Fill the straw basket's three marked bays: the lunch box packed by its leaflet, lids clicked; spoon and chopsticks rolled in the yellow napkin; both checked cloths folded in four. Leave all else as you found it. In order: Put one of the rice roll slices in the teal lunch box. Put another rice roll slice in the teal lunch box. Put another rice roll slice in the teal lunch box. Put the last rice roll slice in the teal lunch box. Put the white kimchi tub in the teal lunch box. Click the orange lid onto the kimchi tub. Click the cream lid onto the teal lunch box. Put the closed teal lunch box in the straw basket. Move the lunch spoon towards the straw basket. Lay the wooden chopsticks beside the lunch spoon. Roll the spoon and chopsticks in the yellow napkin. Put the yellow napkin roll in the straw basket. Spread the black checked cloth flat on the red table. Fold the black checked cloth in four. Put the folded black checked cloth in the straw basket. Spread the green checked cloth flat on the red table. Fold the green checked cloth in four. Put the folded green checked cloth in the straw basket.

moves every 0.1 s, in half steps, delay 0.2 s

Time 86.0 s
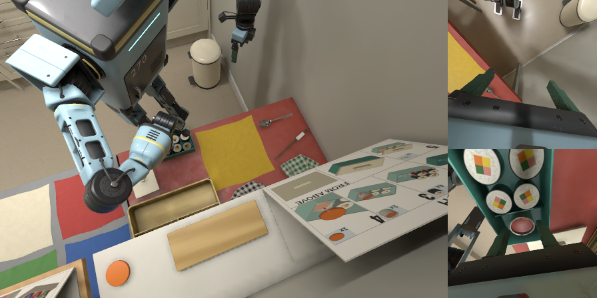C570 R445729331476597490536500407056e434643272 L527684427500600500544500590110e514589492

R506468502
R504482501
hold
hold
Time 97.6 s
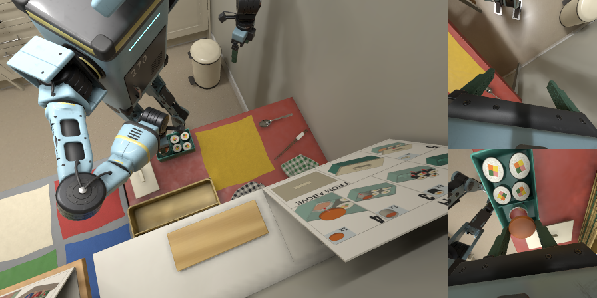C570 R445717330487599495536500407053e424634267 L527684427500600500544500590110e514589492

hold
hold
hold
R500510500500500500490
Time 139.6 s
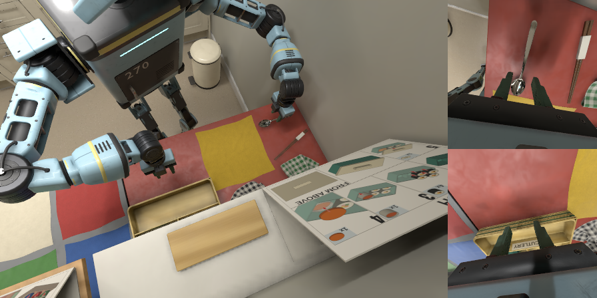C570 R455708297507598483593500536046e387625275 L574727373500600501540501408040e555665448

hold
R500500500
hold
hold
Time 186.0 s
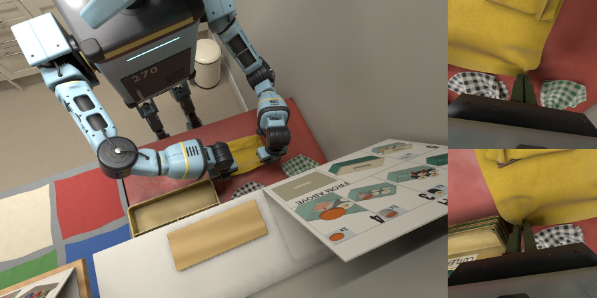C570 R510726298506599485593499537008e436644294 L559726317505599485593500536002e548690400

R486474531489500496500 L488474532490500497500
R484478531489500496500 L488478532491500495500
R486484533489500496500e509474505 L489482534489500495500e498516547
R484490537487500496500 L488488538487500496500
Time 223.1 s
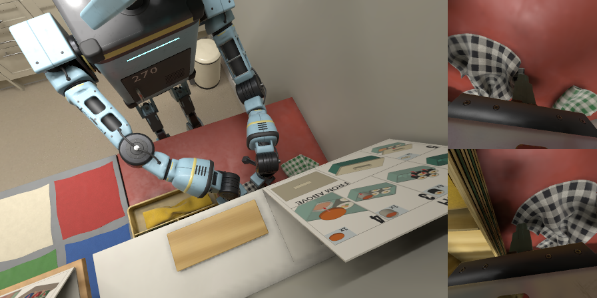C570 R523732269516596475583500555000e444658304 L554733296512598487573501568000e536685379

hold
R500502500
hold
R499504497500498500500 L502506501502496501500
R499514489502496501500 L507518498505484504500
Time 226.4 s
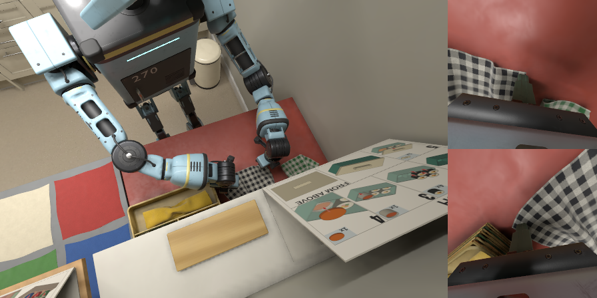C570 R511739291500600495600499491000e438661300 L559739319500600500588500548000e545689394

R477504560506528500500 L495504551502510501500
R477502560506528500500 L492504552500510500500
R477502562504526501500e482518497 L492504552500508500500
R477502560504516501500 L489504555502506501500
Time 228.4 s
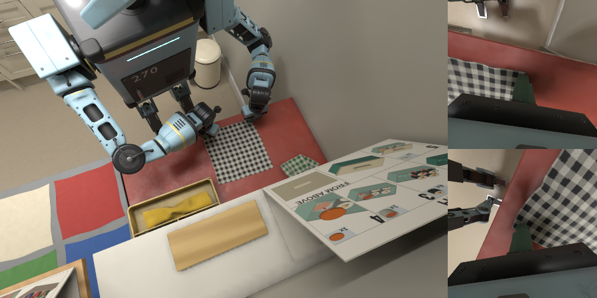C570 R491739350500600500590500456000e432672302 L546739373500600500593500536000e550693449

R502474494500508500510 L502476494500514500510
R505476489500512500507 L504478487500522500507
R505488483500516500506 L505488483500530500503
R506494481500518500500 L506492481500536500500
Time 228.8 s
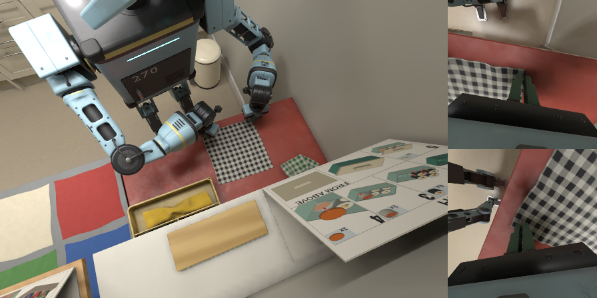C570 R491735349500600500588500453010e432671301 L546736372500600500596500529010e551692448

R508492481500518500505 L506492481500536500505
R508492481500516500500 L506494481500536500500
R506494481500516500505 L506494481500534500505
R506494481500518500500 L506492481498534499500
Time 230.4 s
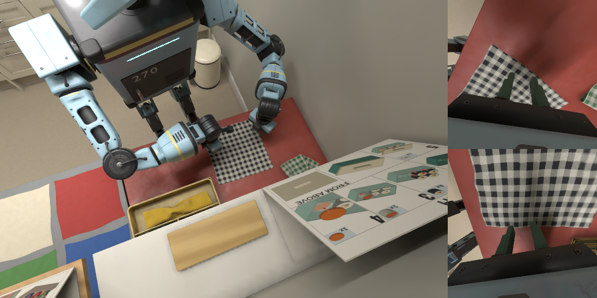C570 R497731332500600500553500415033e428669297 L552731354500600500573500431033e560685431

R508502481500514500500 L507502477500530500500
R508504481500514500500 L506502479500530500500
R506504481500514500504 L506502479498530499503
R506502481500516500500 L507502477499532497500
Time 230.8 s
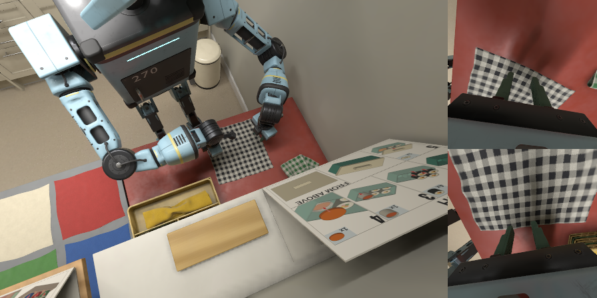C570 R498732328500600500544500410036e428670297 L553732349499600500554501416037e561684426

R505502483500514500500 L506504479501530498500
R503506490500508500500 L504506487500518500500
R501508496 L501506496
R500506500 L500506500
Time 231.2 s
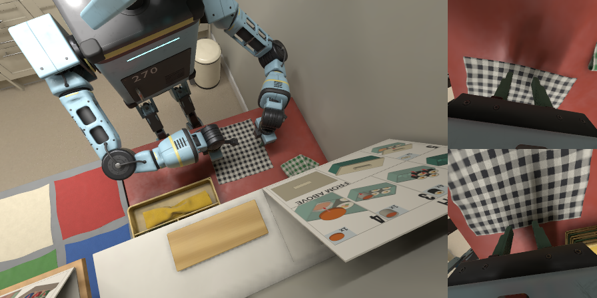C570 R499732324500600500534501406040e428670297 L555733344500600501534500406040e561683421

R500506500 L500506500
hold
hold
hold
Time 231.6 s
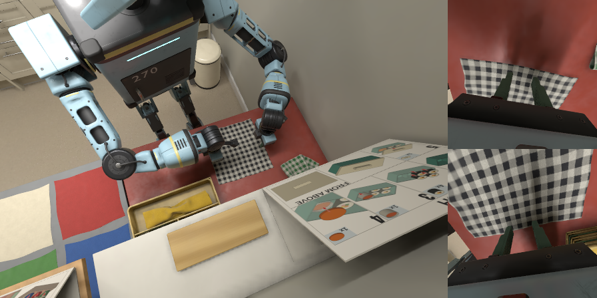C570 R500734324500600500534500406040e428670297 L555734344500600500534500406040e561683421

R502514501500496500500 L501516503500496500500
R504526499500494500500 L503530503500494500500
R504524499 L503524503
R503512499 L502512501
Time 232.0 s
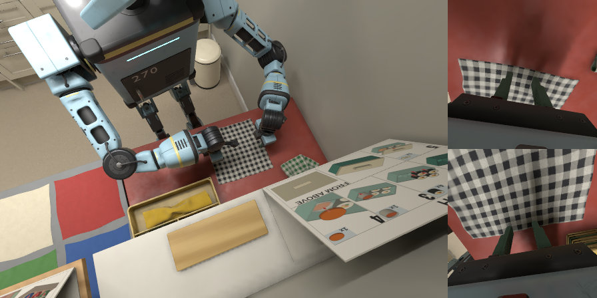C570 R500736324499600500535501406040e428671298 L555736345500600500536500407040e560684421

R500508500 L502508501
R500506500 L500508500
hold
hold
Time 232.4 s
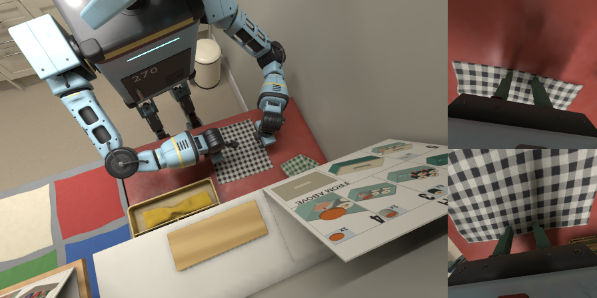C570 R500739324500600500536500407040e428672299 L555739345500600500536500407040e560685422

R500504500500500500495 L500504500500500500495
hold
hold
hold
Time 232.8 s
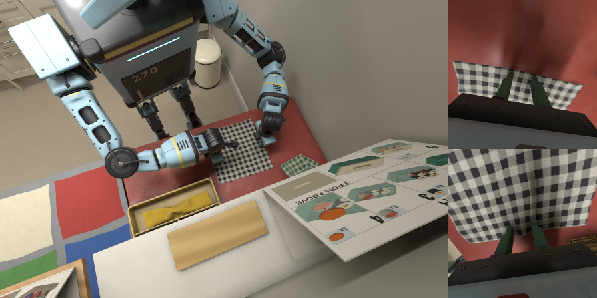C570 R500739324500600500536500407036e428672299 L555739345500600500536500407035e560685421

R500502500500500500495 L500504500500500500495
hold
hold
hold
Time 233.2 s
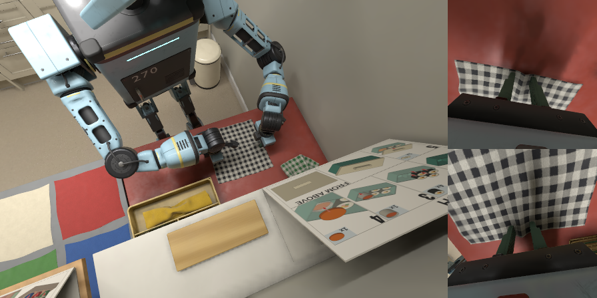C570 R500739324500600500536500407031e428672299 L555739345500600501536501407030e560685421

R500502500502500501496 L500504500500500500496
hold
R500504500500500500500
hold
hold
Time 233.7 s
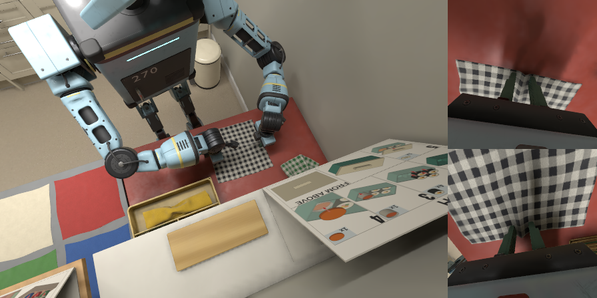C570 R500739324500600500536500407027e428672299 L555739345500600501536501407027e560685421

R500502500500500500495 L500504500498500499495
hold
hold
hold
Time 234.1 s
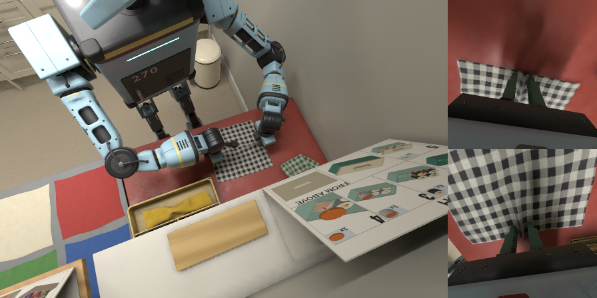C570 R500739324500600500536500407022e428672299 L555739345500600500536500407022e560685422

R500504500502500501495 L500504500499500502495
hold
hold
hold
R500502500500500500496 L500504500500500500496
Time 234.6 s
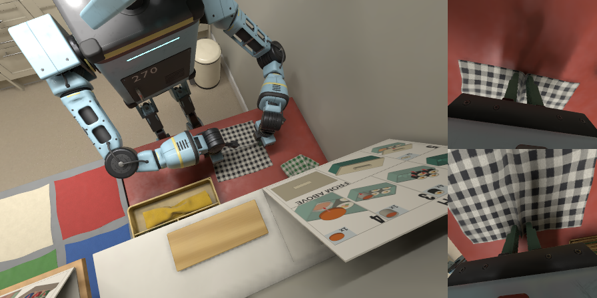C570 R500739324500600500536500407017e428672299 L555739345500600500536500407017e560685422

hold
hold
hold
R500504500500500500493 L500504500500500500493
R500504500500500500493 L500504500500500500493
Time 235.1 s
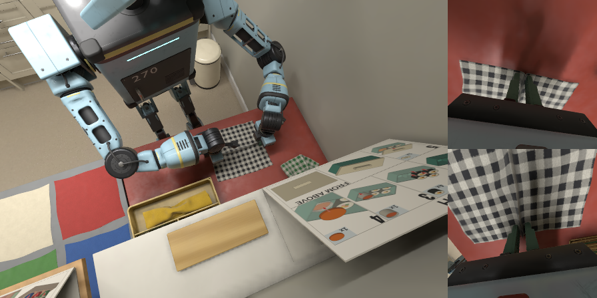C570 R500739324500600500536500407013e428672299 L555739345500600500536500407013e560685422

hold
L500504500502500501495
hold
L500504500500500500500
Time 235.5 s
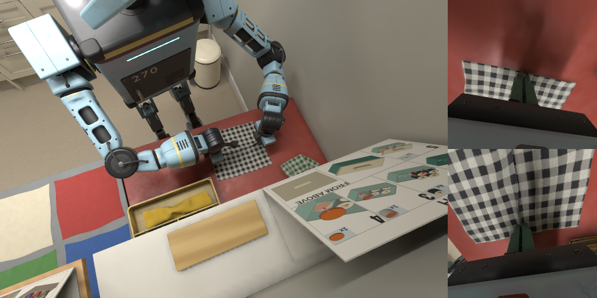C570 R500739324500600500536500407003e428672299 L555739345500600500536500407003e560685422

hold
hold
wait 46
R499488497 L503490499
R499474496 L503474499
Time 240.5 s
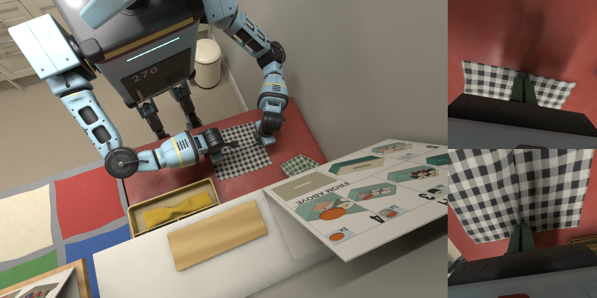C570 R500739324500600500536500407003e428672299 L555739345500600500536500407002e560685422

R502464492 L503464497
R502468494 L503468497
R501482498 L501482498
hold
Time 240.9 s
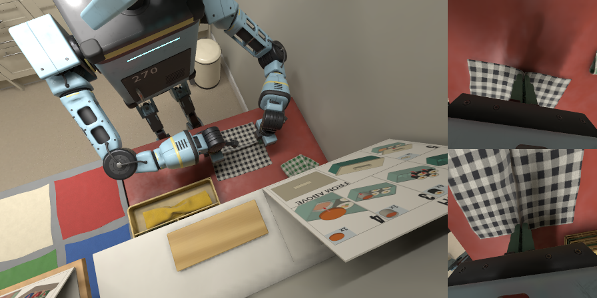C570 R500735323500600500536500407003e428670297 L556735344500600500536500407002e561683421

L500500500
hold
R501496498 L501498498
R503482490 L503484490
R505468483 L507466483
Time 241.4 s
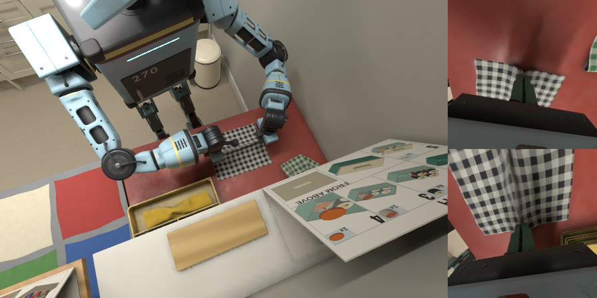C570 R500732323500600500536500407003e428669297 L556732344500600500536500407002e561683421

R506460479 L508458480
R508460480 L508460480
R508460480 L508462480
R509460478 L508460480
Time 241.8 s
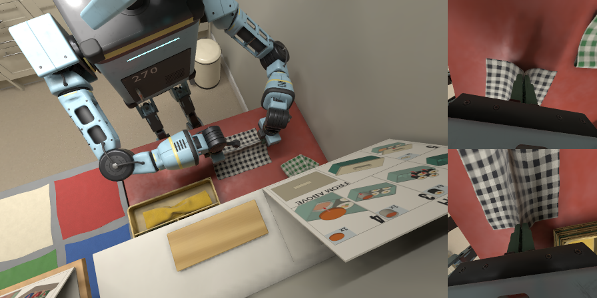C570 R501725319500600500536500407003e428665295 L557726341500600500536500407002e562681417

R511462470498500499500 L511460472498500499500
R513462464496500499500 L515462465496500499500
R514462462496500499500 L516464463497500497500
R516464461496500499500 L514464460497500497500
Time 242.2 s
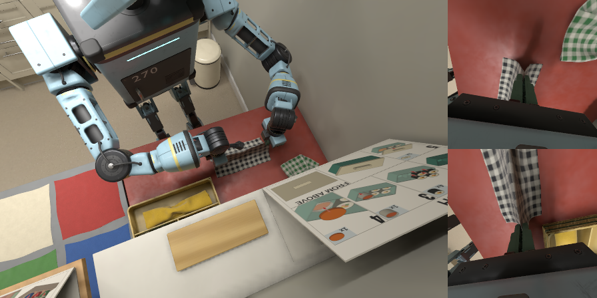C570 R504716314500600499536499407003e429660294 L559717336500600499536499407002e563677411

R516464461496500499500 L514464460494500498500
R515466465494500498500 L515466465494500498500
R509480478494500498500 L511480476494500498500
R504496489496500499500 L504494489
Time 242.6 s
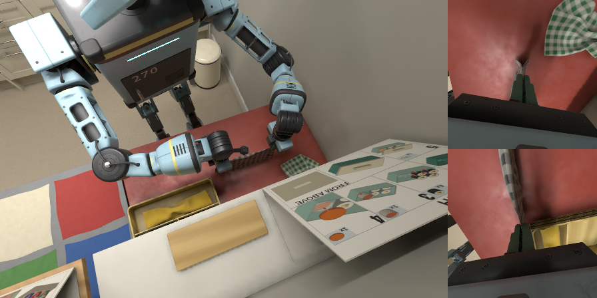C570 R507708305501600497536496407003e430655292 L562708327501600496536496407002e563673404

R502504494496500499500 L502502494497500497500
R502502494494500498500 L502502494495500496500
hold
hold
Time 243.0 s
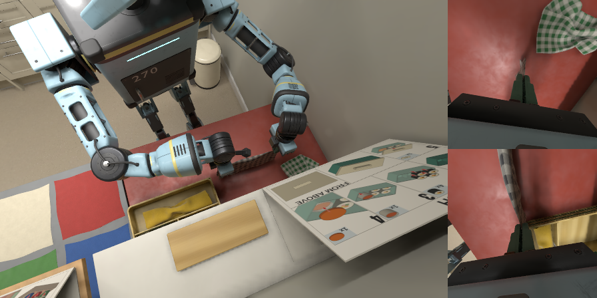C570 R508706302502600493536493407003e431653292 L564706323503600493536493407002e563672401

hold
hold
hold
hold
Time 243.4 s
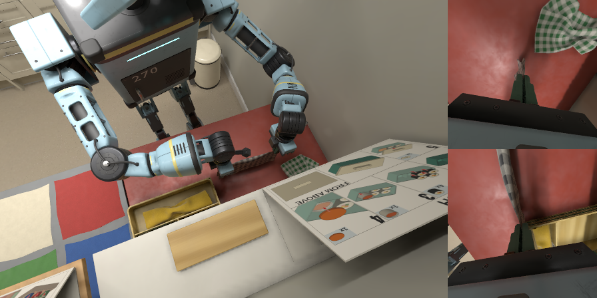C570 R508706301503600491536491407003e431652292 L564706323503600492536491407002e563672402

hold
hold
hold
hold
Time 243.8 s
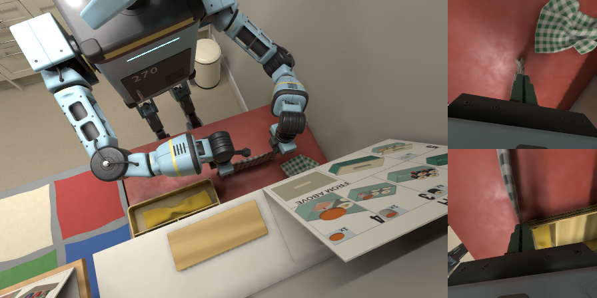C570 R508706301503600491536491407003e431652292 L564706323503600492536491407002e563672402

hold
hold
hold
hold
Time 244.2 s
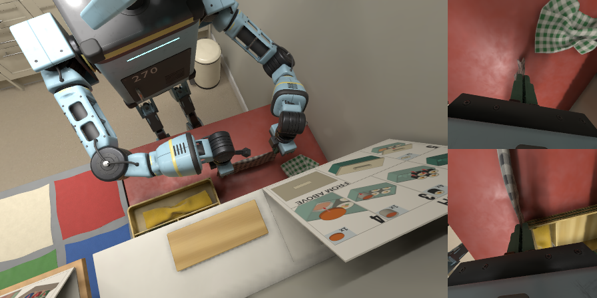C570 R508706301503600492536491407003e431652292 L564706323503600492536491407002e563672402

hold
hold
hold
hold
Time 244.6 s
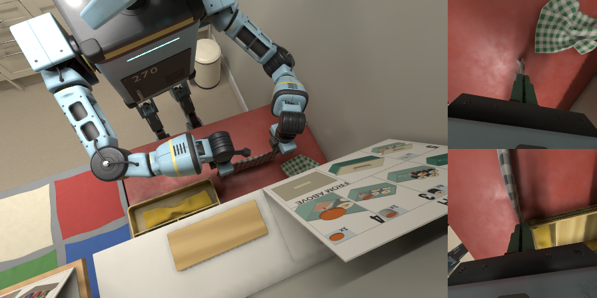C570 R508706301503600492536491407003e431652292 L564706323503600492536491407002e563672402

R496516513499500497500 L496514513496500499500
R489530528495500496500 L489528528492500498500
R484532539490500497500 L484532537490500497500
R485524541489500496500 L485526541489500496500
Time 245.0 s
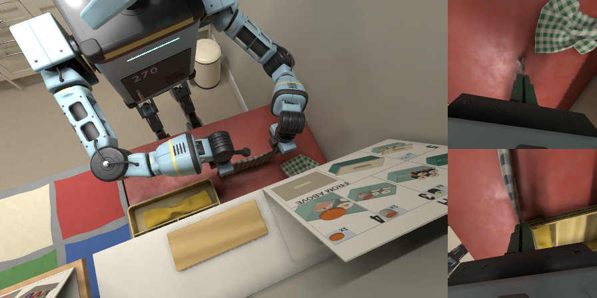C570 R508706302503600491536491407003e430653292 L564706323503600492536491407002e563673404

R483524541489500496500 L485526543490500497500
R483526541491500495500 L483526541490500497500
R486528538491500495500 L484526537489500496500
R487530534489500496500 L486530533489500496500
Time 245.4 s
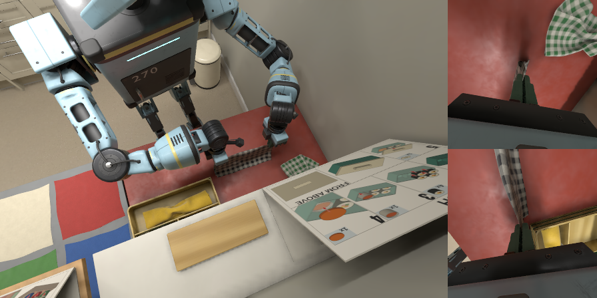C570 R505713311506598483536482408003e429657293 L560714333507598483536482408002e564678417

R488530532489500496500 L488530532489500496500
R488530532489500496500 L488530532489500496500
R486530531489500496500 L486530531489500496500
R486530531489500495500 L486530531489500496500
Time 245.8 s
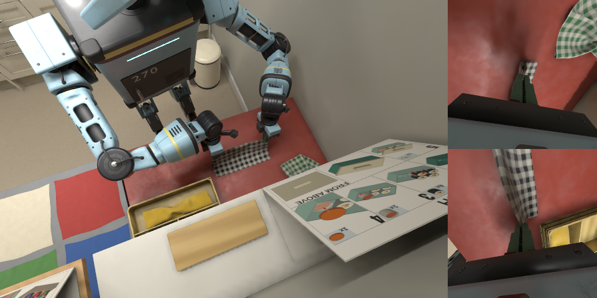C570 R502719318509597476535474410003e430661294 L557719340509597476535474410002e564680430

R486530533487500494500 L487532534487500496500
R486532538485500493500 L487534536485500493500
R486534538483500493500 L484532537483500493500
R487532536483500495500 L485530535483500495500
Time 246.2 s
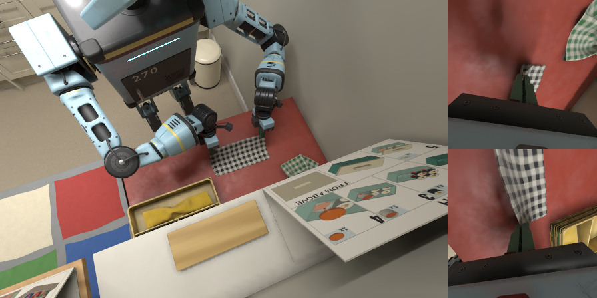C570 R499727326513593466534464413003e431666297 L554727348513593466534464413002e563680442

R490526526489500496500e521504519 L488524526489500496500
R493518515494500498500e518492510 L493518515492500498500
R495514509496500499500e510498509 L496516511
R495514509496500499500e505506510 L497514510496500499500
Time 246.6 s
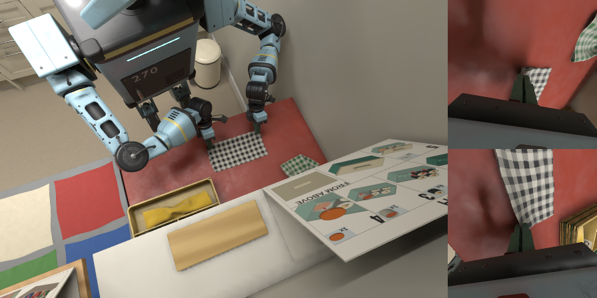C570 R496733334517588456532453418003e436669302 L551734355517588456532453418002e561679454

R498508506 L498508506
R499504502
hold
hold
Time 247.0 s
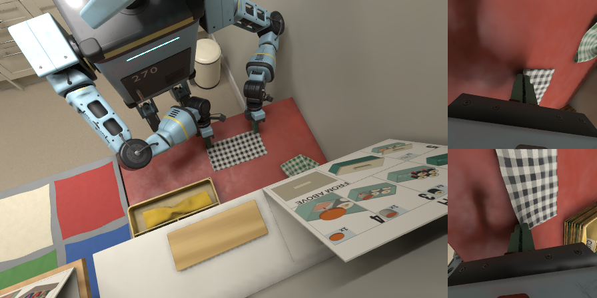C570 R495736335518587454532450419003e437670304 L551736357518587453531450419002e559678457

hold
R500498500500500500513 L500498500500500500513
R500496500500500500517 L499498502500500500517
R499494504504500501500 L499496504504500501500
R498492508508500502519 L498492508508500502500
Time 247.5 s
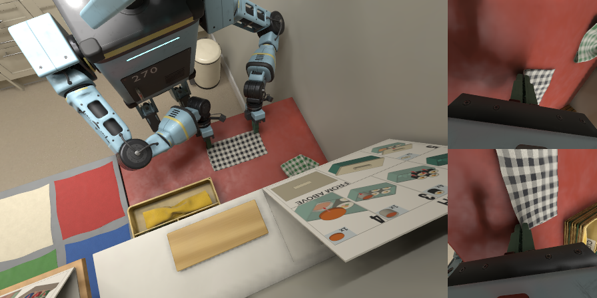C570 R495736335518587454532450419003e437670304 L551736357518587453532450419006e560678457

R495486509511502505500 L498484508511500504500
R495480509515502507521 L497480510515500507504
R497476510517500505500 L495478509517500507500
R497478510515498505500 L497478510517500505500
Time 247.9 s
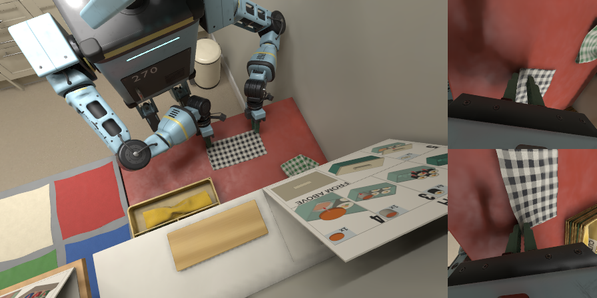C570 R495734337516589458532455417015e436669303 L550734358516589458532455417019e561677456

R498486506509500505500 L498486506511500504500
hold
hold
hold
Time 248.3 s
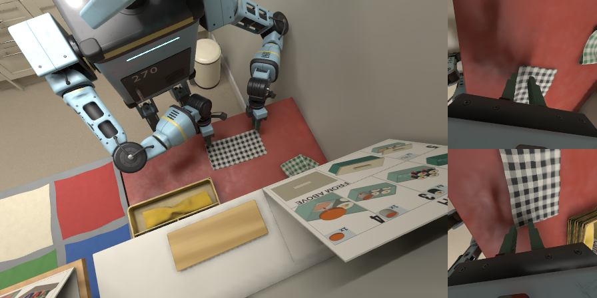C570 R494730339512594468534465413024e435667301 L550730360512594468534466412023e563676452

R509496499503486503503 L508494496501486504497
R517494499505470506507 L518488491501472509500
R521492500504466508500 L522486490503468511496
R521494500506466508503 L522486490503468511497
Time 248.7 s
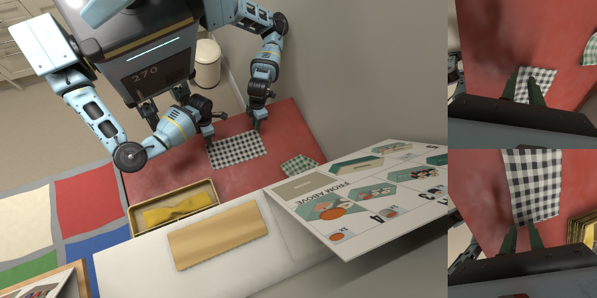C570 R495729339512594469538467414024e435667301 L550729360512594469538467414023e563676452

R521492500506466508500 L522486490503466511500
R521492500506468508504 L522488490503466511497
R521490500506466508500 L522486490503468511500
R521492500506466508503 L519486491503468511500
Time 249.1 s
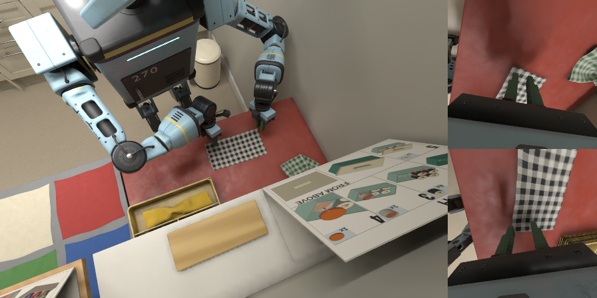C570 R499728339513596476561473426034e436662300 L555726358511596474562473426017e563678448

R520492502505466506500 L522486490503466509500
R520492502505468506504 L520486489503466509495
R519492500506468508500 L520486489503468511500
R520492498506466508500 L522488490501468511500
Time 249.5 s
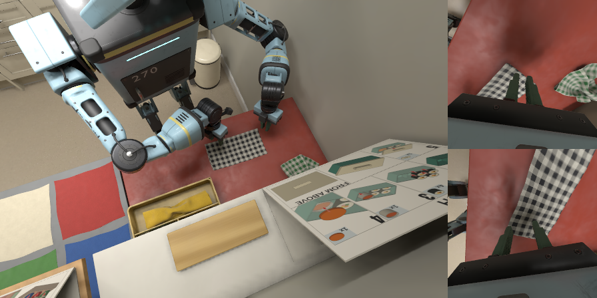C570 R504726339513598484580480443041e438659299 L560723356510597478580480444014e563679444

R523498499504466508500 L523492486497468510500
R526504498502466507504 L524498482494468506500
R528506498503466505500 L525500480492468506500
R528506496503466505500 L525500480490468505503
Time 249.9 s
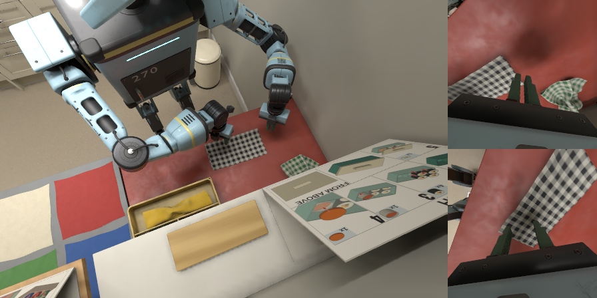C570 R509725338510599490593487465045e441656301 L564721353507598481593487466009e562681440

R528506496503466505500 L526500483490468505503
R526506496503468505503 L526500483491468508494
R526506496502468507500 L525500480491468508500
R529506494500466506500 L525500480490468505490
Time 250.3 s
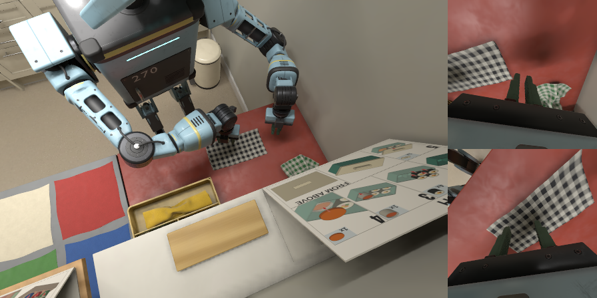C570 R515726338507600495599492490049e445655304 L570721349508597476599490491012e561683438

R528504496503466505500 L524500482490468505500
R526504498503466505504 L526500483492468506500
R526506496503466505500 L527500481492468506500
R526508496503468505500 L524498482490470505500
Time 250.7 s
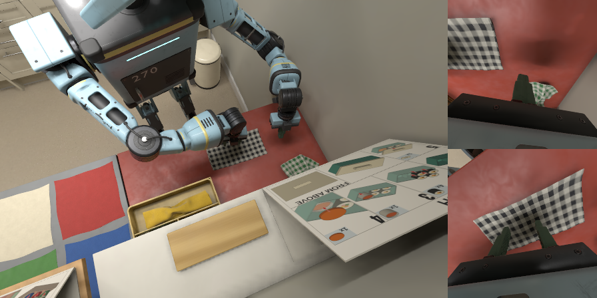C570 R521727337503600498599497515052e450655309 L575721345510595471599495516000e559685435

R518508497501482503500 L516500490495482503500
R507510498 L505500497
R501512496498500499500
R501510498
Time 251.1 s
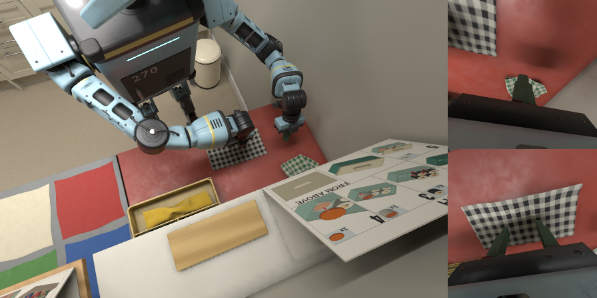C570 R526728336500600500594500535056e454656315 L580721342512594468593500535000e558687432

hold
R502502501
hold
R500500500
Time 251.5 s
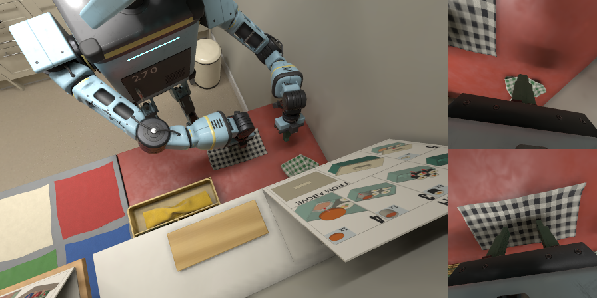C570 R526731336500600500593500536056e454657316 L580721341512594468593500536000e558687432

R498504499
R496522499500502500500
R494540500500506500500
R496534501
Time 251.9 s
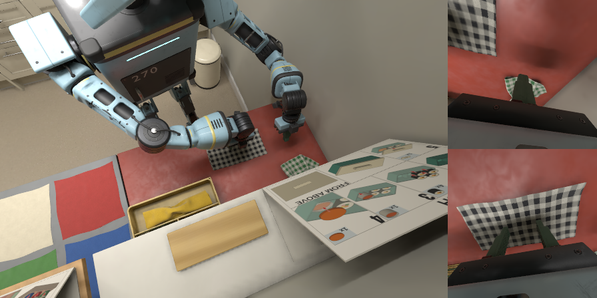C570 R526731336500600500593500536056e454657316 L580721341512594468593500536000e558687432

R500518500500502500500
R502512501
R500512500
hold
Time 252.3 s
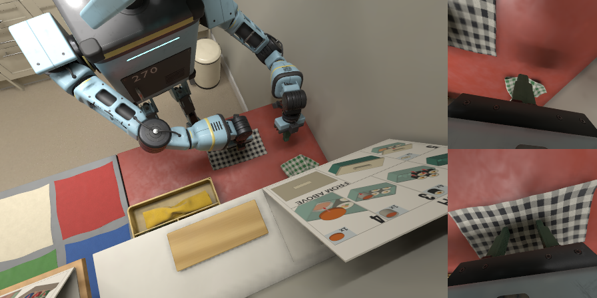C570 R526737336500600500594500533056e454660317 L580721341512594468593500536000e558687432

hold
R500504500500500500490
hold
hold
